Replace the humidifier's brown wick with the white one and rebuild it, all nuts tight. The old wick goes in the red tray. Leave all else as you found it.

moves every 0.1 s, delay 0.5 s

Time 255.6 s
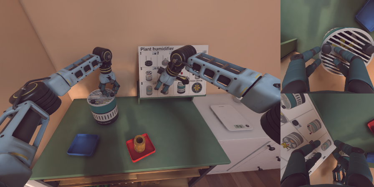C539 R525584370480588544461534414032t519476631i519524631m481524631r481476631e575542280 L453602379500600500415500448031t519524631i519476631m481476631r481524631e419558311 E516539

Lt500494497i500513496m500509497r500491496
Lt500491496i500519493m500513494r500486494
L501499499500503500500m500511495
L504499500500523500500t500490497i500518494m500508497r500492497
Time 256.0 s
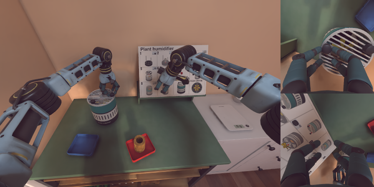C539 R525584370480588544461534414032t519476631i519524631m481524631r481476631e575542279 L453602379500600500415500448022t519518631i519479631m481481631r481518631e418558311 E516539

L508499501501546500500
L511499500501563500500
L512499499501569500500
L511499497500570500500i500516494m500503499r500497499
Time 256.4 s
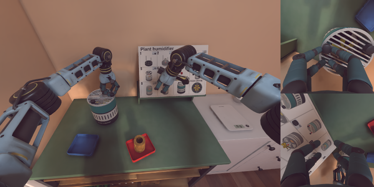C539 R525584370480588544461534414032t519476631i519524631m481524631r481476631e575542279 L453602379500600500415500448019t519516630i519481631m481491627r481507627e418558311 E516539

L510499495500570500500t500491497i500515495m500502500
L509499492500570500500t500492497i500514495m500501500r500499500
L508499490500570500500t500493498m500501500
L506499489500570500500t500494498i500513496m500499500r500501500
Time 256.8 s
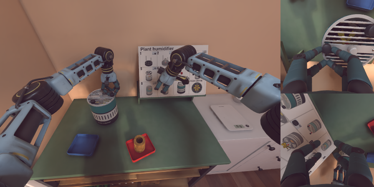C539 R525584370480588544461534414032t519476631i519524631m481524631r481476631e575542279 L456602380500600500400500498019t519516631i519481631m481493627r481506627e420557312 E516539

L504499488500570500500i500512496r500501500
L501499487501571500500t500495498i500511496m500498500r500502500
L499499487501571500500
L497499488500570500500t500494498i500512496m500500501r500499500
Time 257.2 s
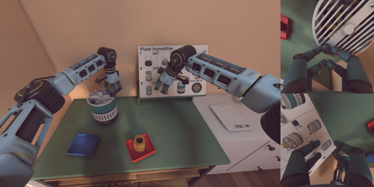C539 R525584370480588544461534414032t519476631i519524631m481524631r481476631e575542279 L459602379500600500432500573019t519516631i519481631m481492628r481506627e421557312 E516539

L495499489500570500500t500491497i500515495m500504499r500496499
L493499491500570500500t500490497i500517494m500506498r500494498
L491499492500570500500
L490499494500570500500t500491497i500516494m500503498r500498499
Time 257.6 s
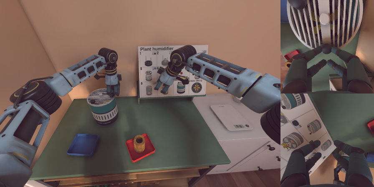C539 R525584370480588544461534414032t519476631i519524631m481524631r481476631e575542280 L460602375500600500510500599019t519517631i519481631m481491628r481508628e419557311 E516539

L489499496500570500500t500493497i500514495m500501499r500499500
L489499499500571500500t500494498i500511496m500499500r500502501
L489499501500570500500m500498501r500502501
L490498503500570500500t500493498i500512496m500501500r500501500e499495500
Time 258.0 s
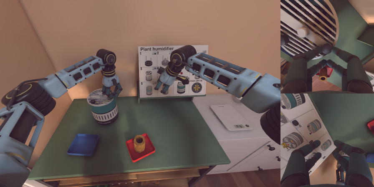C539 R525584370480588544461534414032t519476631i519524631m481524631r481476631e575542280 L459602372500600500581500558019t519516631i519481631m481492628r481506627e415557310 E516539

L491498505500570500500t500491497i500513495m500502499r500498499
L493499507500570500500
L495499508501570500500t500492497
L497498509501571500500
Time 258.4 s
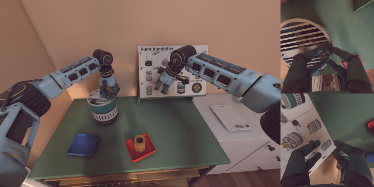C539 R525584370480588544461534414032t519476631i519524631m481524631r481476631e575542280 L455602371500600500597500478019t519517631i519481631m481492628r481507628e412557308 E516539

L499498509501567500500
L500498506500547500500t500491497i500514495m500502499r500497499
L501498502500524500500t500490497i500515495m500503499
hold
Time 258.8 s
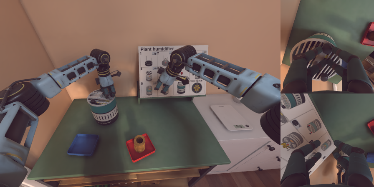C539 R525585370480588544461534414032t519476631i519524631m481524631r481476631e575542280 L452602373500600499548499412019t519517631i519482631m481492627r481507628e411556308 E516539

hold
Lt500491497i500514495m500502499r500498499
Lt500492498i500513496m500501500r500499500
Lt500493498i500512496m500499500r500501500
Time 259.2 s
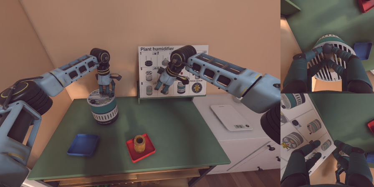C539 R525585370480588544461534414032t519476631i519524631m481524631r481476631e575542279 L451602376500600500480500402019t519517631i519482631m481492627r481506627e414556309 E516539

Lt500494498i500511497m500498501
Lt500495498i500509497m500497501r500503501
Li500508497m500497501r500503501
Lm500497501r500503501
Lt500494498i500510497m500501500r500499500
Lt500492497i500513495m500504498r500496498
Lt500491497i500515495m500506498r500494498
Lt500495498i500508497m500502499r500498499
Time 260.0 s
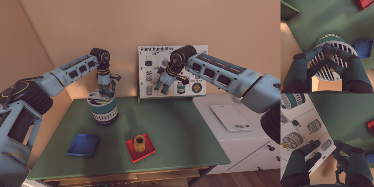C539 R525585370480588544461534414032t519476631i519524631m481524631r481476631e575542279 L451602376500600500477500403020t519517631i519481631m481490628r481508628e414556309 E516539

Lt500501500i500499500m500497501r500503501
L501498498500499500500t500503500i500497500m500495501r500505501
Lt500504500i500496500m500493501r500507501
L501498496500486500500t500506500i500494500m500490502r500512502
L501499493500465500500i500497500m500490502r500511502
L501500490500445500500m500492502r500509502
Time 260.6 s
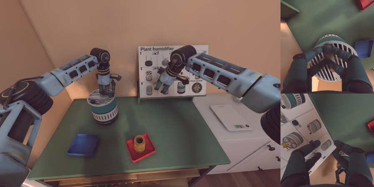C539 R525585370480588544461534414032t519476631i519524631m481524631r481476631e575542279 L451602376500600500477500403019t519517631i519481631m481492628r481506627e414556309 E516539

L503500488500433501500m500495501r500506501
L505499488500429501500m500497501r500504501
L508499490500428500500
L509499492500429500500
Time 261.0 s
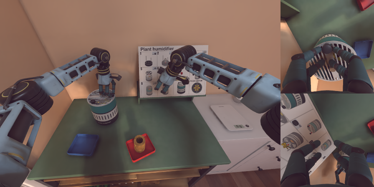C539 R525585370480588544461534414032t519476631i519524631m481524631r481476631e575542280 L451602376500600500481500402028t519522631i519477631m481485629r481513629e414556309 E516539

L511499493500429500500m500499500
L511499495500428500500e505498503
L512500497500428500500
L512499500500428500500
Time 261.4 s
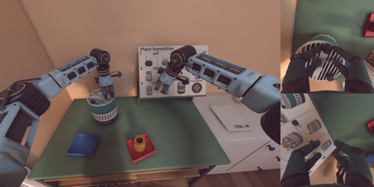C539 R525585370480588544461534414032t519476631i519524631m481524631r481476631e575542280 L452602373500600500551500414033t519525631i519475631m481478631r481522631e412556308 E516539

L511499503500429500500
L510499505500429500500
L508499507500429500500
L506499508500428500500
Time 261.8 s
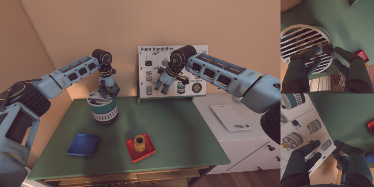C539 R525585370480588544461534414032t519476631i519524631m481524631r481476631e575542280 L455602371500600500598500482033t519525631i519475631m481476631r481523631e412557308 E516539

L505499509500428500500
L502499509500428500500
L500499509500428501500
L498499507500441501500
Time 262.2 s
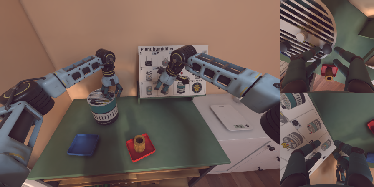C539 R525584370480588544461534414032t519476631i519524631m481524631r481476631e575542280 L459602372500600499577500563033t519525631i519475631m481476631r481523631e415557310 E516539

L499499504501464501500
L500499501501486500500
hold
hold
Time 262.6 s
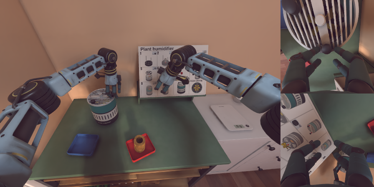C539 R525584370480588544461534414032t519476631i519524631m481524631r481476631e575542280 L461602375501600499502500600033t519525631i519475631m481476631r481523631e419557311 E516539

L500499498500500500500
hold
Lt500495500i500506500m500505500r500495500
hold
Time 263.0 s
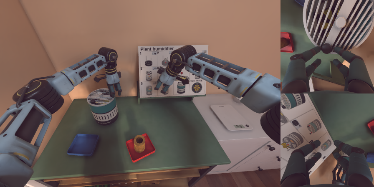C539 R525584370480588544461534414032t519476631i519524631m481524631r481476631e575542279 L460602378500600500451500587033t519525631i519475631m481476631r481523631e421557312 E516539

Lt500495500i500506500m500505500r500495500
Lt500495500i500501500m500505500r500495500
Lt500499500i500503499m500501500r500499500
Lt500495498i500510496m500508497r500492497
Lt500490495i500520492m500516493r500484493
Lt500485493i500528488m500523489r500477489
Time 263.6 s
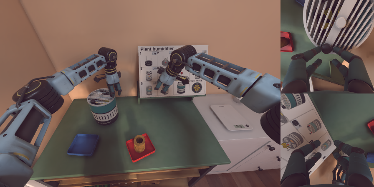C539 R525584370480588544461534414032t519476631i519524631m481524631r481476631e575542280 L460602378500600500451500587026t519521631i519479631m481479631r481520631e421557312 E516539

L501499496500513500500m500517491r500483491
L503499493500536500500t500485494i500527488m500512494r500488494
L503499489500557500500
L502499487500568500500
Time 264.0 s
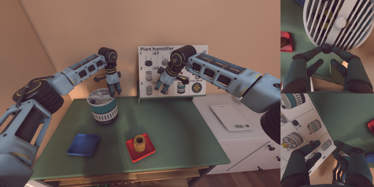C539 R525584370480588544461534414032t519476631i519524631m481524631r481476631e575542280 L460602378500600500451500587022t519518631i519480631m481483631r481516631e421557312 E516539

L499499487500571500500
L497499487500571500500
L494498488500571500500
L492498489500571500500
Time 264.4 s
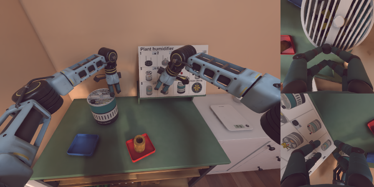C539 R525584370480588544461534414032t519476631i519524631m481524631r481476631e575542280 L460602377501600500465500594018t519516630i519482631m481494626r481505626e420557312 E516539

L491499491500572500500
L489499493500572500500
L489499496500572500500
L488498498500571500500
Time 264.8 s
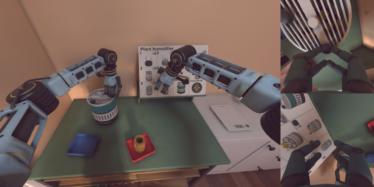C539 R525584370480588544461534414032t519476631i519524631m481524631r481476631e575542280 L460602373500600500545500589018t519516630i519482631m481494626r481505626e417557310 E516539

L489498501500571500500
L489498503500571500500
L491498506500572500500
L492498507500572500500
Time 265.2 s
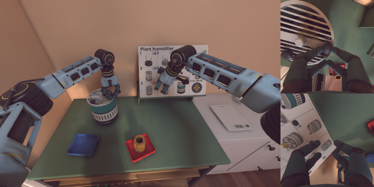C539 R525584370480588544461534414032t519476631i519524631m481524631r481476631e575542279 L457602370500600499597500524018t519517630i519482631m481494626r481505626e413557309 E516539

L495498509500572500500
L497499510501571500500
L499498508501558500500
L499498504501536500500
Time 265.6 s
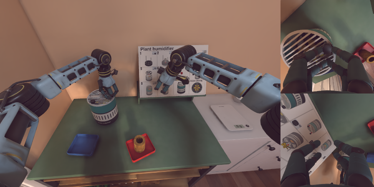C539 R525584370480588544461534414032t519476631i519524631m481524631r481476631e575542279 L453602371500600499582500442018t519517630i519482631m481494626r481505626e411557308 E516539

L500498501500515500500
hold
hold
hold
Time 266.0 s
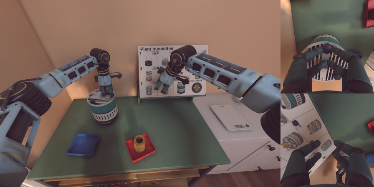C539 R525584370480588544461534414032t519476631i519524631m481524631r481476631e575542279 L451602374499600499509499400018t519517630i519482631m481494626r481505626e413556308 E516539

Lt500492497i500514495m500506497r500494497
Lt500499500i500499500m500499500r500499500
Lt500502500i500498500m500498500r500502500
Lt500504500i500496500m500496500r500504500
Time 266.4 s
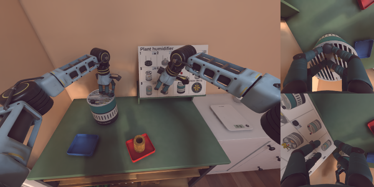C539 R525584370480588544461534414032t519476631i519524631m481524631r481476631e575542279 L451602376499600500478500403018t519517630i519482631m481494626r481505626e414556309 E516539

Lt499506500i500496500m500491502r500510502
Lt499506501i500496500m500488503r500513503
L501499498t499503501i500498500m500489503r500512503
Lm500492503r500509503
Lm500495502
Lm500497501r500503501
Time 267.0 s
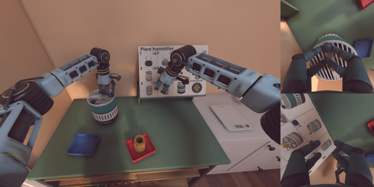C539 R525584370480588544461534414032t519476631i519524631m481524631r481476631e575542280 L451602376499600500478500402025t520520630i519478631m481491627r481508627e414556309 E516539

Lm500498500r500502500
hold
Lm500499500
hold
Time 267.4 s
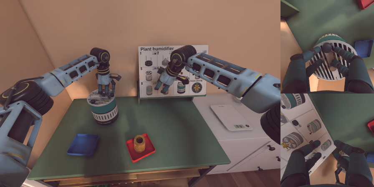C539 R525584370480588544461534414032t519476631i519524631m481524631r481476631e575542280 L451602376499600500478500402032t518524631i519476631m481479630r481521631e414556309 E516539

L501493498
L501481498
L499474498500489500500e503486500
L496475496500469500500e501487500
L494483495500450500500
L492492494501440500500
L492497494501436500500
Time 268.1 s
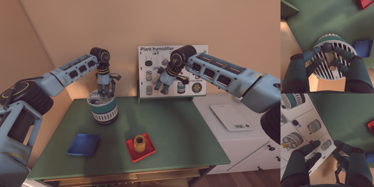C539 R525584370480588544461534414032t519476631i519524631m481524631r481476631e575542279 L451601376499600500478500402032t518524631i519476631m481476631r481524631e414556309 E516539

L491500494500434500500
L492500494500433500500
L492500494500433500500
L492500494500434500500
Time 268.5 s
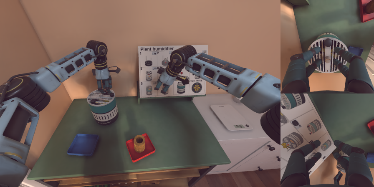C539 R525584370480588544461534414032t519476631i519524631m481524631r481476631e575542280 L449593375500600500516500401032t518524631i519476631m481476631r481524631e413552309 E516539

L492499493500434500500
L492499493500434500500
L492499493500434500500
L492500494500434500500
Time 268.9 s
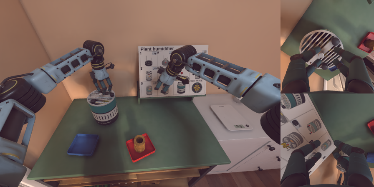C539 R525584370480588544461534414032t519476631i519524631m481524631r481476631e575542280 L446593374500600500582500442032t518524631i519476631m481476631r481524631e411553307 E516539

L491500494500433500500
L492500494500433500500
L492500494500434501500
L492500494500434501500
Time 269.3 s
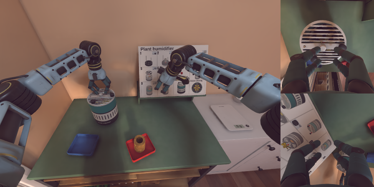C539 R525584370480588544461534414032t519476631i519524631m481524631r481476631e575542280 L443593372500600500598500518032t518524631i519476631m481476631r481524631e408553306 E516539

L492500494500434500500
L491500494500433500500e495498495
L492499494500434500500
L492499494500434500500
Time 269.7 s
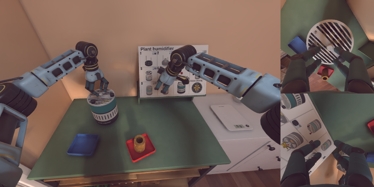C539 R525584370480588544461534414032t519476631i519524631m481524631r481476631e575542280 L440594370500600500555500584032t518524631i519476631m481476631r481524631e405554304 E516539

L492499494500434500500
L492500494500433500500
L492500494500433500500
L491500493500434500500
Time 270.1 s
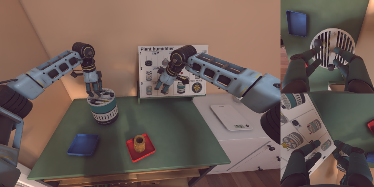C539 R525584370480588544461534414032t519476631i519524631m481524631r481476631e575542280 L437594369500600500479500598032t518524631i519476631m481476631r481524631e402555302 E516539

L492499493500434499500
L492499494500434499500
L492499494500433500500
L493500495499446500500
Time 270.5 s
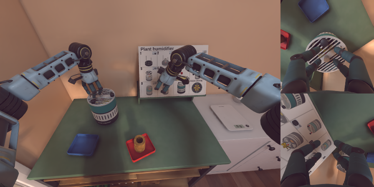C539 R525584370480588544461534414032t519476631i519524631m481524631r481476631e575542280 L434594367500600500415500553032t518524631i519476631m481476631r481524631e400555300 E516539

L496500496500467500500
hold
hold
hold
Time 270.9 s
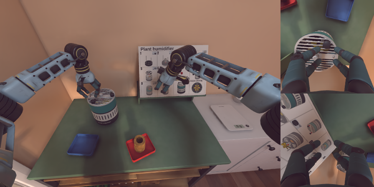C539 R525584370480588544461534414032t519476631i519524631m481524631r481476631e575542280 L431594366500600500403500476032t518524631i519476631m481476631r481524631e397555298 E516539

L501499499500500500500
hold
hold
hold
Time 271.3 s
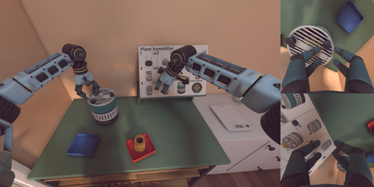C539 R525584370480588544461534414032t519476631i519524631m481524631r481476631e575542280 L429594365500600500420500441032t518524631i519476631m481476631r481524631e396556297 E516539

L501508499t500501500i500499500m500499500r500501500
L501517499
L500522499
L500519499m500499500
L500511499
L501505498
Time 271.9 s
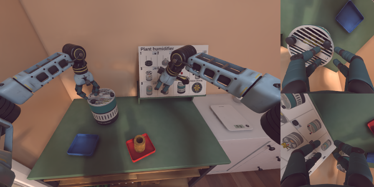C539 R525584370480588544461534414032t519476631i519524631m481524631r481476631e575542280 L429594365500600500420500440032t518524631i519476631m481476631r481524631e396556297 E516539

hold
hold
hold
hold
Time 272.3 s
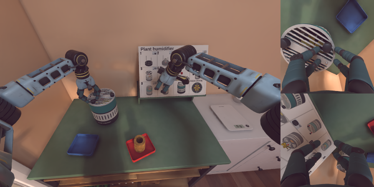C539 R525584370480588544461534414032t519476631i519524631m481524631r481476631e575542280 L429601365500600500420500440034t518525631i519475631m481475631r481525631e396558297 E516539

hold
L500499499
hold
hold
L501500499
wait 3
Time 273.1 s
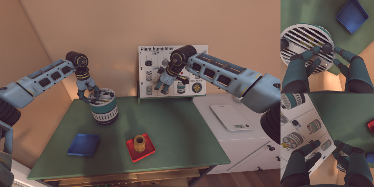C539 R525584370480588544461534414032t519476631i519524631m481524631r481476631e575542280 L429602365500600500420500440034t518525631i519475631m481475631r481525631e396558297 E516539

Lt500489500i500511500m500511500r500489500
Lt500497499i500505499m500504499r500496499
Lt500493498i500512497m500511497r500489497
Li500507497m500507498r500492497
L501494499t500495499i500507498m500507498r500492498
L501486499t500494499i500508498m500505499r500495499
L497481503500498500500t500493498i500510497m500505499r500495499e504491505
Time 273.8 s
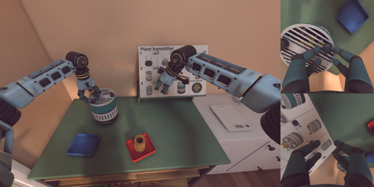C539 R525584370480588544461534414032t519476631i519524631m481524631r481476631e575542280 L429602365500600500420500440025t518520631i519479631m481479631r481521631e396558297 E516539

L491483511500495500500t500492497i500512496m500505498r500494498
L484488520500492500500t500491497i500514495m500506498r500494498
L479494526500490500500t500490497i500515495m500506498r500494498
L480501525500491500500i500517494m500505498r500495498
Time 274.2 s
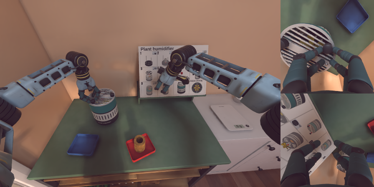C539 R525584370480588544461534414032t519476631i519524631m481524631r481476631e575542280 L429602365500600500420500440020t518519630i519482630m481487629r481513629e396558297 E516539

L486507517501494501500
L493509508501497501500
hold
hold
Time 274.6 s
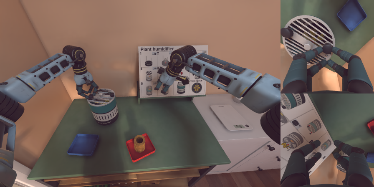C539 R525585370480588544461534414032t519476631i519524631m481524631r481476631e575542280 L425597370501600499424500436019t518518630i519482630m481493627r481507627e398556299 E516539

hold
hold
hold
hold
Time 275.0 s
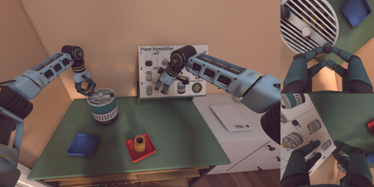C539 R525585370480588544461534414032t519476631i519524631m481524631r481476631e575542279 L421599376500600499428500430019t518518630i519483631m481493627r481506627e402555302 E516539

hold
L501501499500496500500
L501504499500493500500
L501506499
L501505498
L501503498501499500500
hold
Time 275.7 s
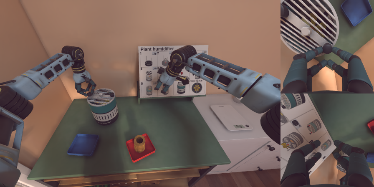C539 R525585370480588544461534414032t519476631i519524631m481524631r481476631e575542280 L420599376500600500428500430019t518518630i519483631m481493627r481506627e402556302 E516539

hold
hold
hold
hold
